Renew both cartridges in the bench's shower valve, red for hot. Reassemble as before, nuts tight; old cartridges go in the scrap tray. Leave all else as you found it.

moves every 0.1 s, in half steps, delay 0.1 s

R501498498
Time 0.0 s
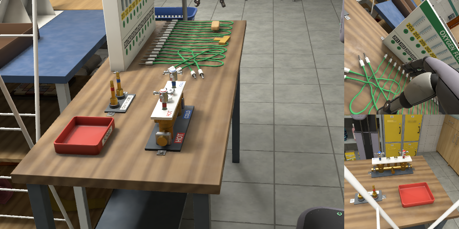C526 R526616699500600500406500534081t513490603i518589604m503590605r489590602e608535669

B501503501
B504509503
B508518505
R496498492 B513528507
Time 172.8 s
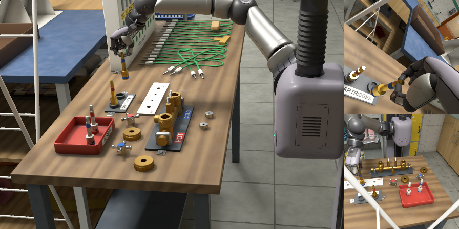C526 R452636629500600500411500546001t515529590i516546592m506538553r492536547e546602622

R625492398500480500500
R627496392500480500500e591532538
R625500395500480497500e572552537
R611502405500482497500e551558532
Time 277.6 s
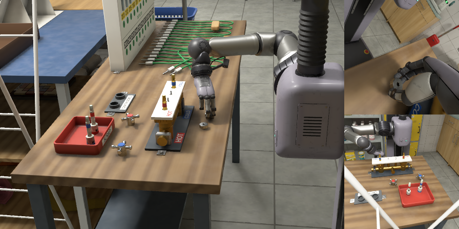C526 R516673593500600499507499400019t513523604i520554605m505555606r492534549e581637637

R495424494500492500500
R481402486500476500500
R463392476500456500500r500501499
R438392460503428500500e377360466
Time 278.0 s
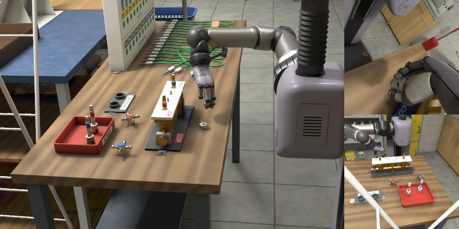C526 R515662592500600499512499401019t512523604i520554605m505555606r491535548e578631637

R415400444502404501500e340358434
R398422429500384500500e315380404
R392446424498376499500e315416384
R401474429498384499500
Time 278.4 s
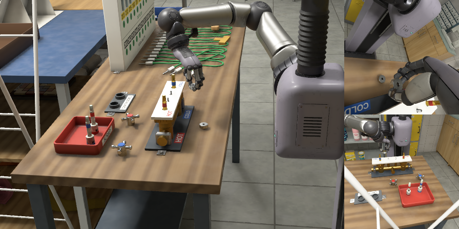C526 R503645585500600501558501419019t512523604i520554605m505555606r491536547e554608628

R418496439498402499500
R444512457499432502500e422486419
R469520475499458502500e459490448
R487516488
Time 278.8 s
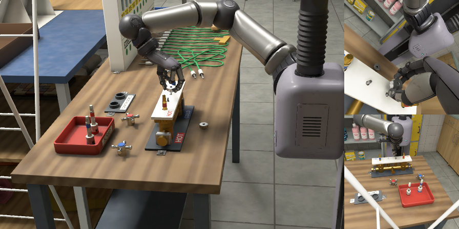C526 R488642574501600500594499467019t512523604i520554605m505555606r491536547e530602610

hold
R500502497502498501500
hold
hold
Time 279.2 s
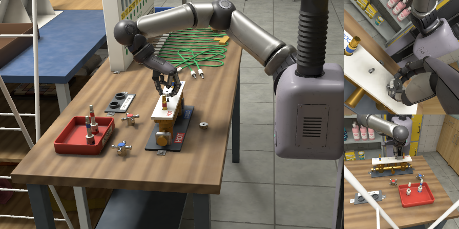C526 R486645573501600500597499475019t512523604i520554605m505555606r491536547e528601607

hold
R503500500
R503502500e503494500
R501506498e504490495
R501508498e504488495
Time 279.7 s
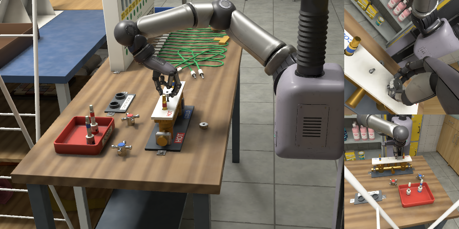C526 R486645573500600500597500475019t512523604i520554605m505555606r491536547e528601607

R501510498e502494497
R501510498
R501510498
R501510498
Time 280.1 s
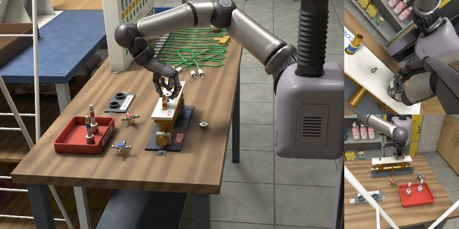C526 R486647573500600500597500475019t512523604i520554605m505555606r491536547e528599606

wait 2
Rm501492496
hold
Rt501512497i499495499m500494497
R500500497500508500500t501510498i499496499m500495498
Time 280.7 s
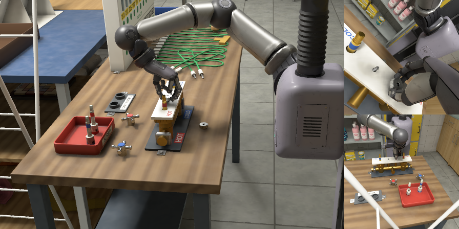C526 R486648573500600500597500475019t512523604i520554605m506555605r491536547e528600606

R500500497500550500500
R501500498502596501500
R501500498502632501500t501511497i499495499m500494498
R501500498500646500500t502512497i499494499m499493498
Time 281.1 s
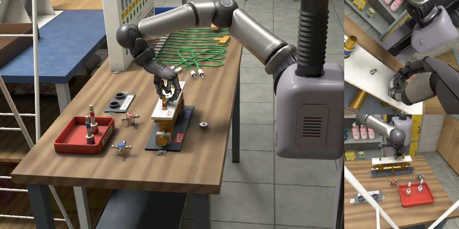C526 R486648573500600500588500453019t512523605i520555605m506556605r491536547e531600609

R501500498499650502500t502514496m499492497
R501500498497650500500t503514496i499493498
R498500499500650500500
R500500497498646499500
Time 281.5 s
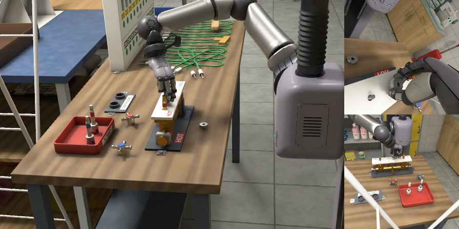C526 R486648573500600501521501402019t512524604i520554606m505555605r491536547e547598620

R500500497500628500500i498493498
R500500497499606502500
R498500499499592502500e557460479
R500500500500586500500e541488498
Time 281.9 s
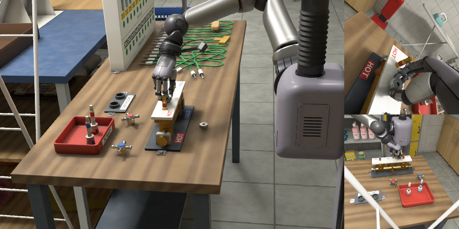C526 R486648573500600500446500416019t512524604i520554605m505555605r491536547e563592621

R500500500500586500500e527514514
R498500499500588500500e513518517
R498500499500594500500e502502501
R498500499500602500500e492474477
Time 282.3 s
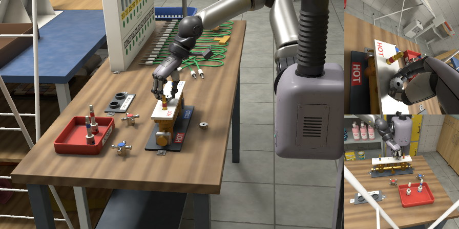C526 R486648573500600500412500452019t513524604i520555605m505555605r491536547e569591622

R498500499500612500500e477454456
R498500499502624501500e455456450
R500500500502636501500e421472453
R500500500500646503500e401482446
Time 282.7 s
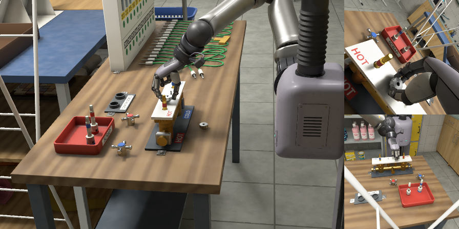C526 R486648573501600500403501523019t513524604i520555605m505555605r491536547e563584614

R500500500500650503500e398474422
R498500499500652500500
R498500499500652500500e415472392
R501500498500652500500t500514496m500494498
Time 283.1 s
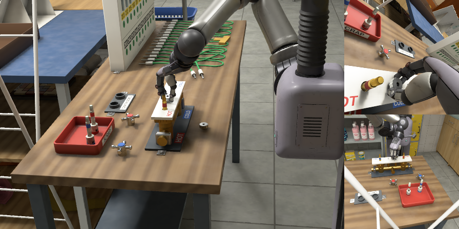C526 R486648573500600500445500584019t514523605i520554605m505554605r491536547e550581604

R501500498500650500500
R501500498501650498500e445494401
R503500500501648498500i499494498m500494498e459490382
R501500498503618500500t501507498i500497499m500497499e475490391
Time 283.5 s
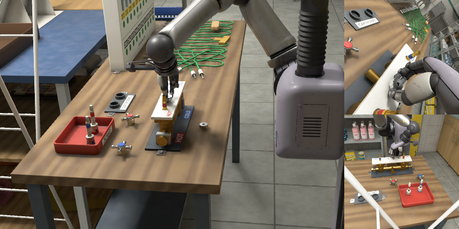C526 R486649573500600500531500595019t512523604i520554605m505554605r491536547e538579588

R500498497502570501500t501500500i500501500m500501500e491492424
R501498498499496502500t500499500i500502500m500502500e514486453
R501500498499428502500t500497500i499503500m500503500e538474485
R501500498499380502500t500496500i500504500m500503500e558468519
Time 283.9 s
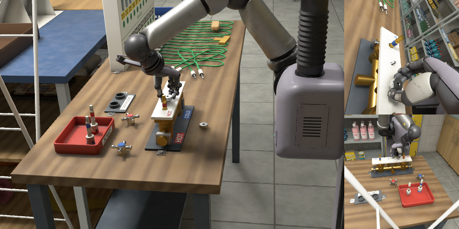C526 R486649573501600500573500569022t512521604i520555605m505556605r491536547e536577573

R501498498500358500500t500496500i500505500m500504500r500499502
R500498500500352500500r500499504e576474569
R501498498500350500500t500499500r500500505e567500620
R502500497500350500500m500501500r500499505e551544679
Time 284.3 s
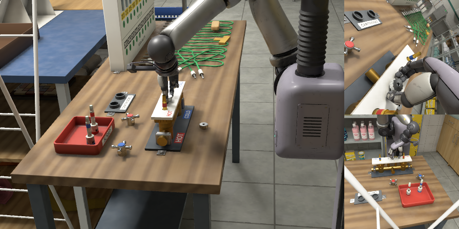C526 R486649573500600500506500600030t512517604i520560605m505560605r492535549e546572578

R500500497499350502500r500499504e539592713
R497498500499352502500r500499503e539626706
R497496500499352502500r500500502
R500496500499354502500e560628632
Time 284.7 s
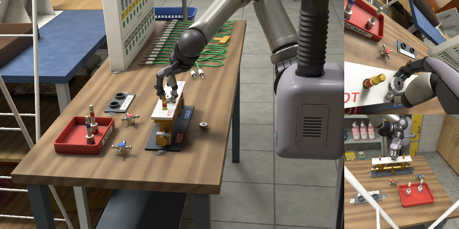C526 R486649573501600500426501567031t512517604i520561605m505561605r492534554e554583609

R501498498499356502500r500500501
R500500500499360502500
R499500502500366503500
R497498500500370503500
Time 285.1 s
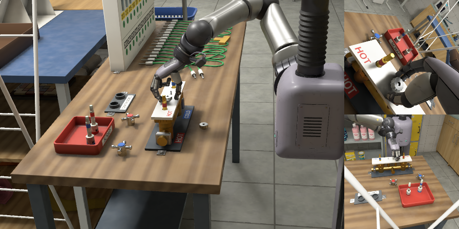C526 R486649573501600499401501488031t512517604i520561605m505561605r492534555e563603629

R498498499500370503500
R498498499499368502500
R498500499499360502500
R500500497499354502500
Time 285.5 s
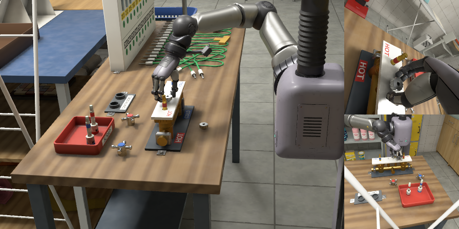C526 R486649573501600500444501417031t512517604i520561605m505561605r492534555e558611631

R501498496499350502500
R501498496499350502500e391496449
R502498494498348499500
R502498494500348500500
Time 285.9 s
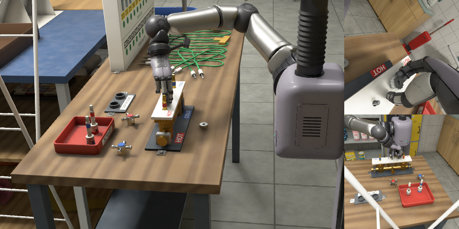C526 R486649574500600500528500404031t512517604i520561605m505560605r492534555e541610623

R501498496500348500500
R501498498500356500500t500504500i500497500m500497500e428470421
R501498498500394500500t500505500i500496500m500496500e458462438
R501498498501442498500t500505500i500496500m500496500
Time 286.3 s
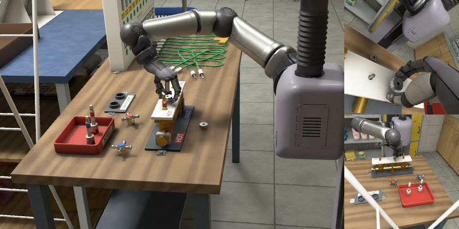C526 R486649573500600500587500451030t512518604i520560605m505561605r492534555e529609614

Rt500505500i500496500m500496500
Rt500504500i500495500m500496500
Rt500499500m500501500
R501498498t501504499i500498499m500498499
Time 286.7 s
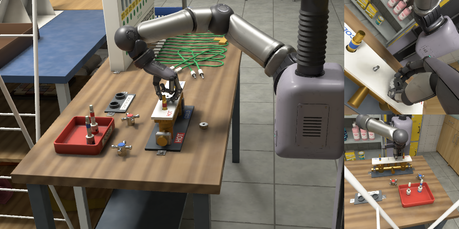C526 R486649573501600500597499475021t512522605i520556606m505556605r492534555e527605609

Rt501510497i499497498m500496498r500500498
R501498498499504502500t501510498i499498499
R501498498499544502500t501509498i499497499r500500497
R501498498502592501500i500496499m500496499
R503498500500630500500t501509498i500495499m500495499r500500498
